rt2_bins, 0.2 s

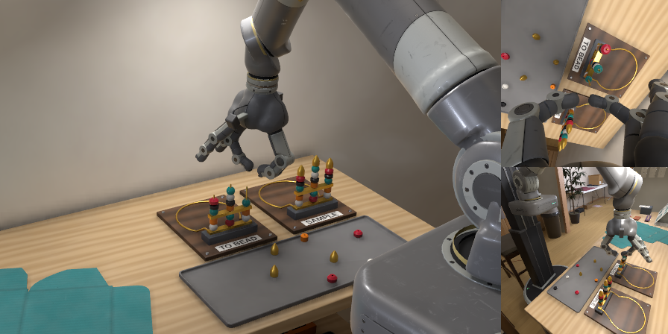R 700 -171 148, 5 1 -100, 98 21 5, 14, tips 0 -21 158, 30 114 165, 0 17 159, -30 116 165. Camera -307 724 782, 68 -60 -42, -65 -76 3

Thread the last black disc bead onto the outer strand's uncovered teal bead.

0 100 108 139 129 129 88 227 128 128 128 128 131 126 128 129 128 128 131 125
